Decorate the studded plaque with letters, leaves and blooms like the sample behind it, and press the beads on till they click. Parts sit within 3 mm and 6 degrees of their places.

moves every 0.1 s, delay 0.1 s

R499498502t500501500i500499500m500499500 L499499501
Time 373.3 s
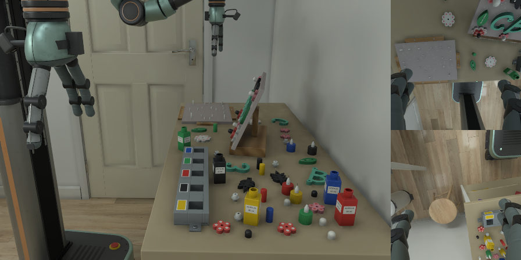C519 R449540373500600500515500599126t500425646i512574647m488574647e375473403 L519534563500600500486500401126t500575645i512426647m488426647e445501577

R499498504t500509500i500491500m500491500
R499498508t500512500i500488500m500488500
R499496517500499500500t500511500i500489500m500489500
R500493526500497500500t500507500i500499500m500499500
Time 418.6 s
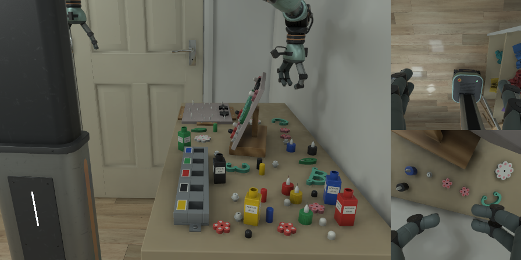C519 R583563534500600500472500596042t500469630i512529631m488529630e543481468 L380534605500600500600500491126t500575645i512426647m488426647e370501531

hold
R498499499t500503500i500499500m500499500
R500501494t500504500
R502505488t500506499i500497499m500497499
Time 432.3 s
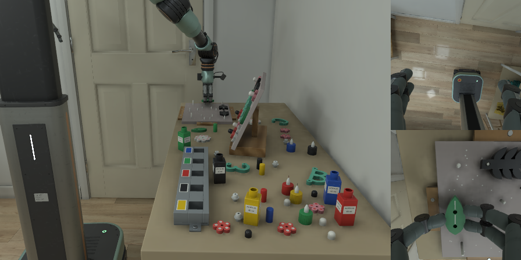C519 R514599627500600499502499400023t500478629i512517631m488518631e481496570 L310534693500600500600500505126t500575645i512426647m488426647e311501618

R499502499
R499500499500500500500
hold
hold
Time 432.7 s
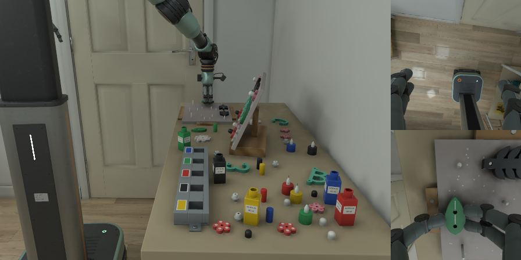C519 R514601627499600499502499400022t500478629i512517631m488518631e480497571 L310534693500600500600500505126t500575645i512426647m488426647e311501618

R499502499
R499504499
R499504499
R499502499
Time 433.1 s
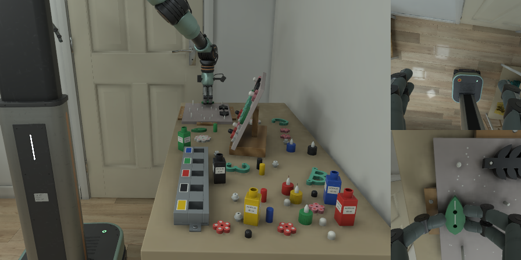C519 R514602627499600499502499400023t500478629i512517631m488518631e479497572 L310534693500600500600500505126t500575645i512426647m488426647e311501618

hold
hold
R499498499500500501500t500502500i500497499
Rt500501500i500499500m500499500
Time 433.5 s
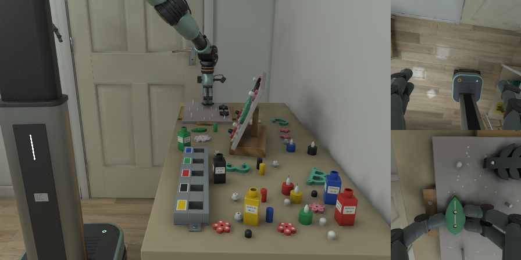C519 R514603627499600499502499400022t500478629i512517631m488518631e478498572 L310534693500600500600500505126t500575645i512426647m488426647e311501618

Rt500499500i500501500m500501500
Rt500498499i500502500m500502500
Rt500497500i500504500m500504500
Rt500496500i500505500m500505500
